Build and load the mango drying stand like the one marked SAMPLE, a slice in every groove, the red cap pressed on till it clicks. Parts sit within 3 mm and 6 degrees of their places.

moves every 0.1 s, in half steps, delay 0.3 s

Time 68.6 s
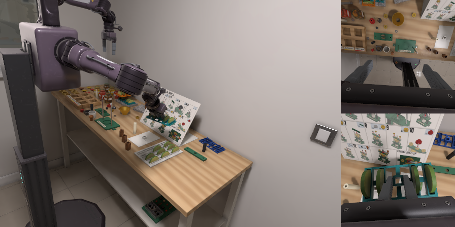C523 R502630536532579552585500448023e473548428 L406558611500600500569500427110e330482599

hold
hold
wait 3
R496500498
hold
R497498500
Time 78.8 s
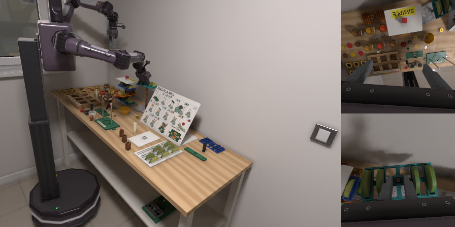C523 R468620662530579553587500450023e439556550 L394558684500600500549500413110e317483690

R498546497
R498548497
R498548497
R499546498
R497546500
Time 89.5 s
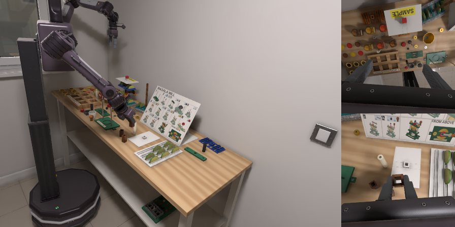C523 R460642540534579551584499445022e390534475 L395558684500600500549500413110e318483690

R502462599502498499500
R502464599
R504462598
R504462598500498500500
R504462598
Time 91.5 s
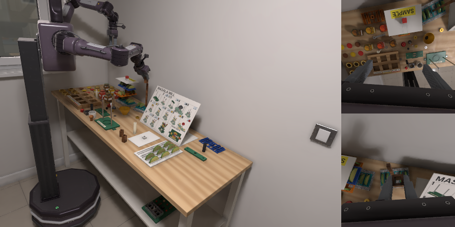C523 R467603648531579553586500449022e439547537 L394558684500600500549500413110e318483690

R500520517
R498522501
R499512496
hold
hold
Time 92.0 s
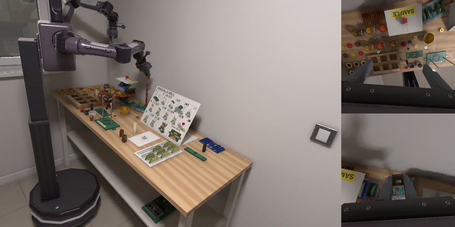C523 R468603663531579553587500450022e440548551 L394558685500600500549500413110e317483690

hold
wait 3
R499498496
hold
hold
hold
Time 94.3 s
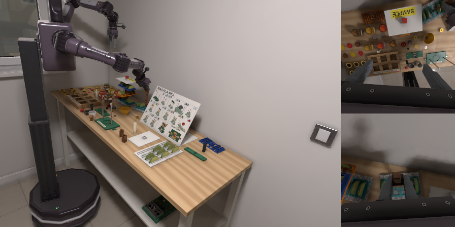C523 R469634662531579553587500450022e437560551 L394558684500600500549500413110e318482691

R497574495
R497558495
R497540495
R497524495e495508521
R497516495500500500515
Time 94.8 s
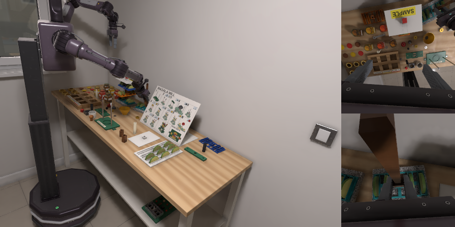C523 R469655662531579553587500450022e434570555 L394558684500600500549500413110e318482691

hold
hold
R497498495498500501500
hold
hold
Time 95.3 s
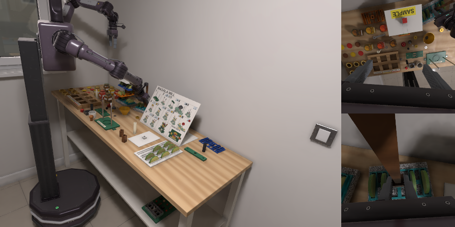C523 R469661662531578554587500450022e432572557 L394558685500600500549500413110e317482691

R500496500
hold
hold
hold
hold
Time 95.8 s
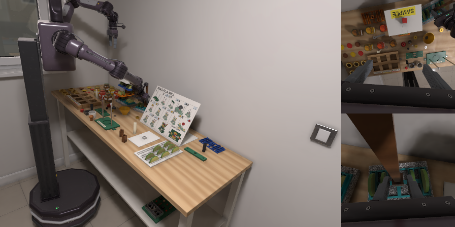C523 R469661662531579553587500450037e432572558 L394558684500600500549500413110e318482690

R494490492
R491478484
R486460473
R479444463
R478424462
R481408467e516458457
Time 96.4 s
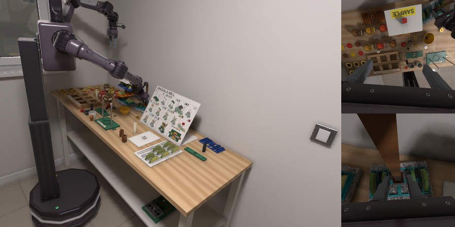C523 R468659661531579553587500450037e433571555 L394558684500600500549500413110e318482690

R489400481e515454472
R495398493500500500500e513456484
R505396489502502499500e510458483
R511398477e507460475
R519404462502504499500e503464463
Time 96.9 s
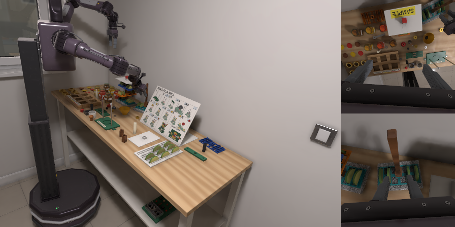C523 R463638652531579553587500450037e437562542 L394558684500600500549500413110e318482691

R527412451503504498500e500464456
R533418442505506497500e496466449
R536422437505506497500
R538426433505506497500
R538430433507506495500
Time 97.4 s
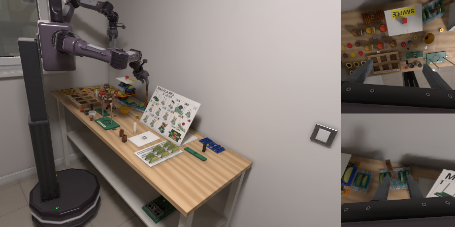C523 R467611645534577554585499448037e438551532 L394558684500600500549500413110e318482691

R538430433507506495500
R537430432505506497500
R539430431505508497500
R540430432507508495500
R538430433507506495500e477478460
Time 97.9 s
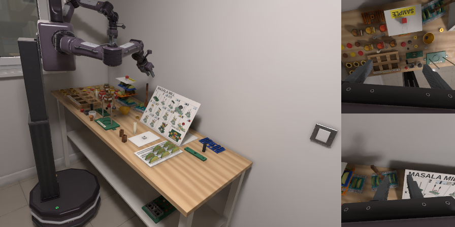C523 R478591627540573556582499443037e433544515 L394558684500600500549500413110e318482690

R537430432505506497500
R537428432505508497500
R537430432505508497500
R538430433505506494500
R537432434505506494500
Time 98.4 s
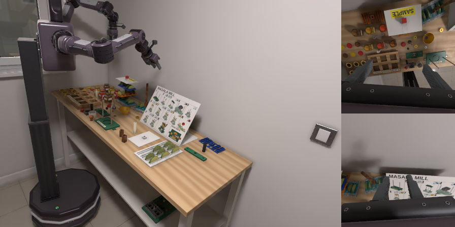C523 R489572608546568557578499438037e426539502 L394558684500600500549500413110e318482691

R533438440505506497500
R527448451503506498500
R518462467
R509476481502502499500
R503488493
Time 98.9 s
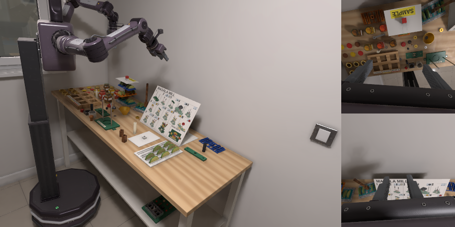C523 R500554589552563557574500433037e421537495 L394558684500600500549500413110e318482691

hold
hold
hold
hold
hold
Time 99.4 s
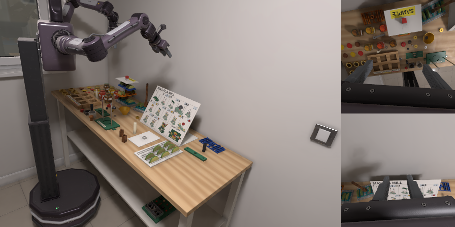C523 R503548584554562557573500431037e420536495 L394558684500600500549500413110e318482691

R494498502
R492498503
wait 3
L498500501499502498500
L508508501498510494500
R497498502 L526520506497524485500e507526527
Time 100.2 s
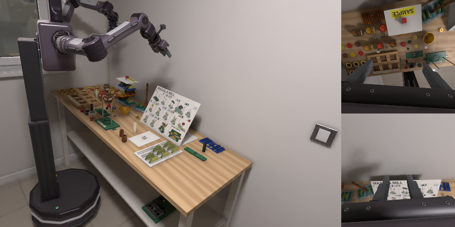C523 R503548584554562557573500431037e420536495 L394558684500600500549500413110e318482691

L547530508495536476500e505546548
L564534514494544465500e499562560
L577532519496548453500e489576564
L580524526502544447500e481584563
L574512538507534444500e473586556
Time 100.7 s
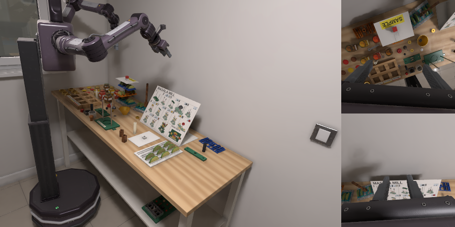C523 R503548584554562557573500431037e420536495 L403563685513599496529492405110e318488696

L562502549511522446500e466584546
L547496555514512454500e466572534
L530492552513504464500e472556523
L518492539510500476500e480538514
L507496520506500488500
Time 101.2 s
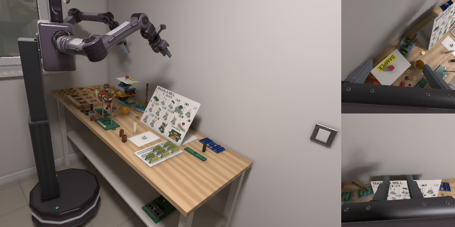C523 R503548585554562557573500431037e420536495 L423568695554583490493492401110e311509712

hold
hold
hold
hold
L496498501
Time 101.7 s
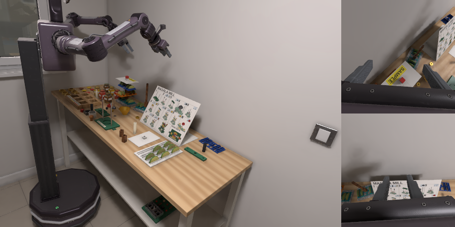C523 R503548585554562557573500431037e420536495 L427567702566575494491500400110e306518715

hold
L494498502
L493498500
hold
hold
L493506505498496501460
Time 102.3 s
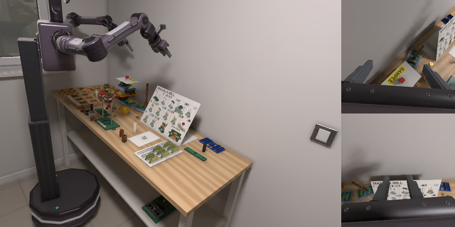C523 R503548585554562557573500431037e420536495 L427567702566575494491500400110e306518715

L489518513498492504460
L483538524497488507460
L477554536497482510500
L469570546495474513500
L466580552494472516460
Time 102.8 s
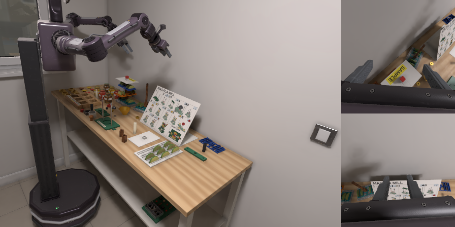C523 R503548584554562557573500431037e420536495 L426569703565576495494499400110e305519716

L465584554494470516460e517510503
L463584556493470517466e517508503
L464582553493470517500e520510503
L464582553494470516500e527512503
L464582553494470516500e530514504
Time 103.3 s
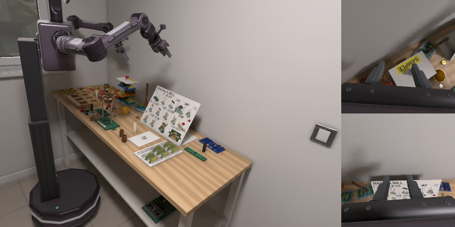C523 R503548585554562557573500431037e420536495 L419588716555584506517495402051e306523717

L463584551494470516500e532520504
L464584550494472516500e535530504
L465586547494472516500
L469588542496474515500
L472590537496478512500
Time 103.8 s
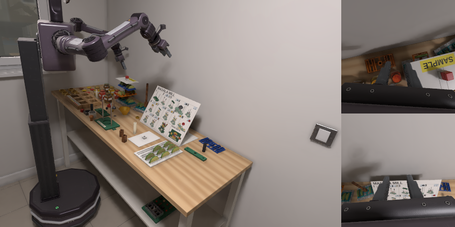C523 R503548585554562557573500431037e420536495 L409612731537592513545494411032e311527718

L476592532497482510500
L481594526497486510500
L486596518497488507500e553542492
L489596513500492503500e549544490
L492584506501496502500e541544488
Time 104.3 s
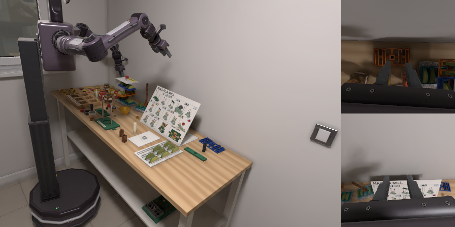C523 R503548585554562557573500431037e420536495 L402640743520597516566498425032e323539718

L496570501500498500500e535540487
L497548500e525534490
L497528500e517526493
L497512500e511512495
hold
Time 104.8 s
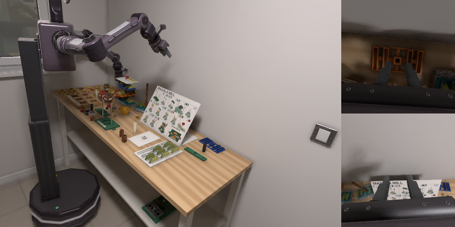C523 R503548585554562557573500431037e420536495 L400662746516597516570500428032e331548715

hold
hold
hold
hold
L499498498
hold
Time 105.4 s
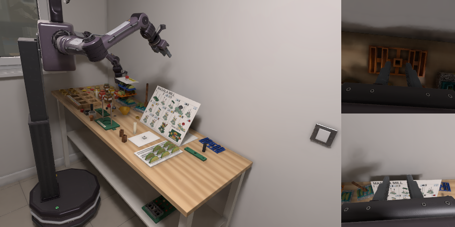C523 R503548585554562557573500431037e420536495 L400666746517597516570500428032e333550715

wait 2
L496508498
L497518500
L499532498
L500542500500500500500
L497538500
L497524500
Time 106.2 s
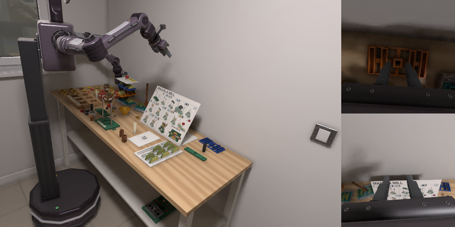C523 R503548585554562557573500431037e420536495 L400670746517597516570500428032e334553714

L497510500
hold
hold
L497498500500500500486
hold
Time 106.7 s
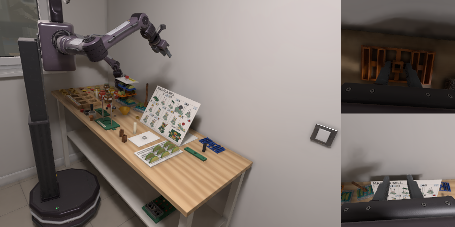C523 R503548585554562557573500431037e420536495 L400676746516597516570500428032e337558712

hold
hold
hold
hold
L496498498500500500494
hold
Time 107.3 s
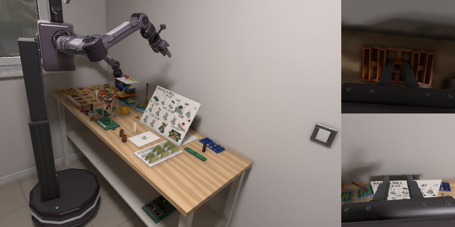C523 R503548585554562557573500431037e420536495 L400676746516597516570500428023e337558712

L497498500
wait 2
L497488500
L497474500
L497452500
L499432498e486458512
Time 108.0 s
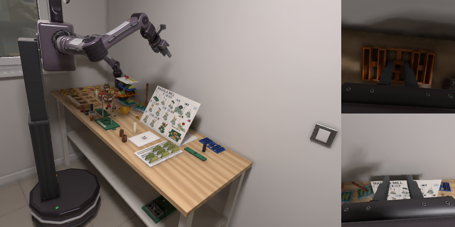C523 R503548585554562557573500431037e420536495 L400676746516597515570500428022e337558712

L497412500e485444513
L497400500
L499396498
L499396498
L497396500
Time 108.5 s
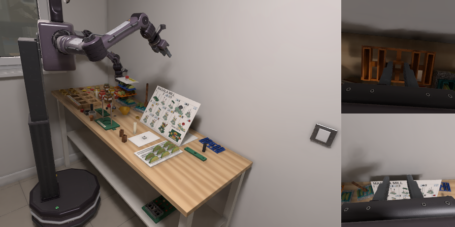C523 R503548585554562557573500431037e420536495 L400659746517597516570500428022e332548715

L497396500e486456500
L498396497e489456498
L497398492e490460497
L497404475500504500500
L495414455500510500500
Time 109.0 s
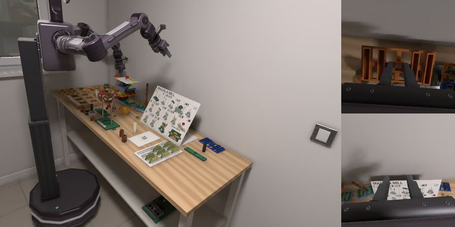C523 R503548585554562557573500431037e420536495 L400630746516597516570500428022e322534718

L490434431500514503500
L489452412498516501500
L491474401500518500500
L491490398500518500500e496490498
L490500397498520501500
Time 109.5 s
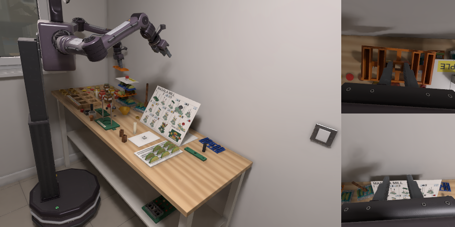C523 R503548585554562557573500431037e420536495 L399608734517597514564500423022e315526717

L487504396498520501500
L487508396500518500500
L489508398500518500500
L489506409498518501500e525488497
L491504425497514500500
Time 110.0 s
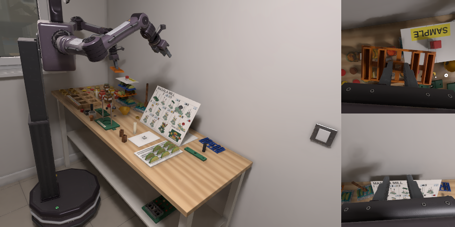C523 R503548585554562557573500431037e420536495 L396606706519598511549500413022e313524717

L493502449499510498500
L495502469500506500500
L495500486
hold
hold
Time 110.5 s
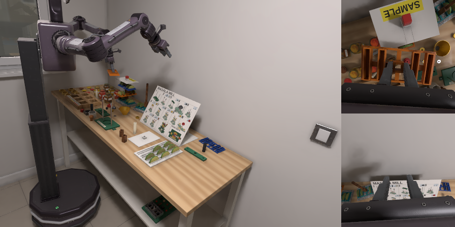C523 R503548584554562557573500431037e420536495 L395608686521597509537500407022e318522716

hold
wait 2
B500498500
B500494500
B500489500
B501485500
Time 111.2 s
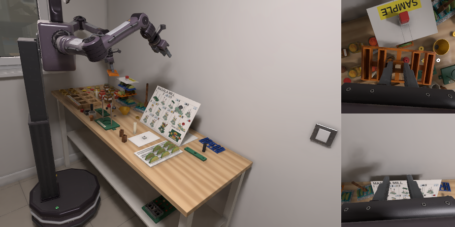C523 R503548584554562557573500431037e420536495 L394608685520598508537500407022e319522716

B501481500
B501477499
B501473499
B501469500
B501466500
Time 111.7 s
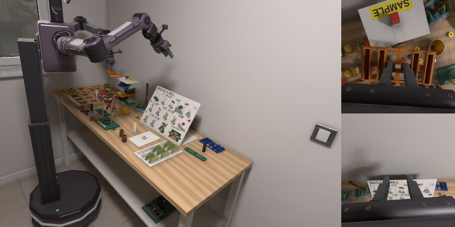C523 R507548578554562557573500431037e424536490 L398608679520598508537500407022e322522711

B502462499
L498498497 B502459499
B502456500
B502453499
B502450499
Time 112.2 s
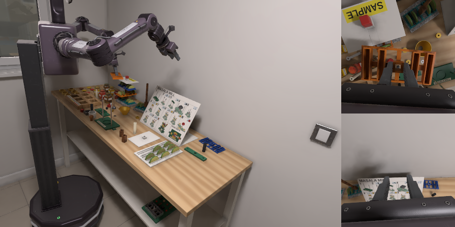C523 R516548562554562557573500431037e433536474 L408608662520598508537500407022e332522696

B502448499
B502445499
B502443499
B502441499
B502440499
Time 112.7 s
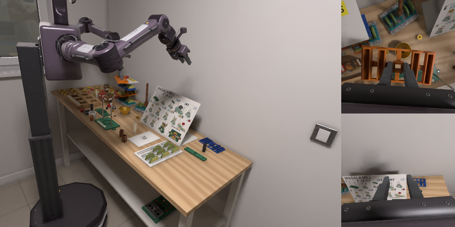C523 R533548535554562557572500431037e449536446 L424608636520598508536500407022e350522668

B502439499
B503438499
B503437499
B503437499
B502437499
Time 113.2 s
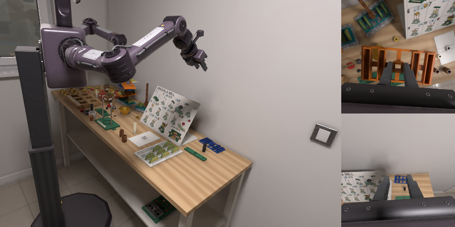C523 R548548509554562557572500431037e463536423 L440608610520598508536500407022e364522645

B502437499
B502437499
B503438499
B503439499
B502440500
